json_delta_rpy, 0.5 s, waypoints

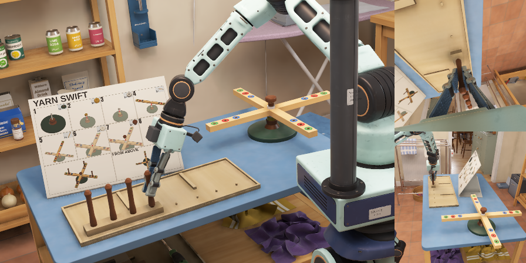R 337 485 906, -9 43 -90, -98 -22 0, 13. Camera -1073 648 1677, 89 -19 -40, -25 -96 -9

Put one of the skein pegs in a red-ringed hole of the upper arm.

{"arm": {"position": {"x": 28.7, "y": -49.2, "z": 67.8}, "rotation": {"roll": 0.0, "pitch": -0.4, "yaw": -4.2}, "grip": 0.00}}
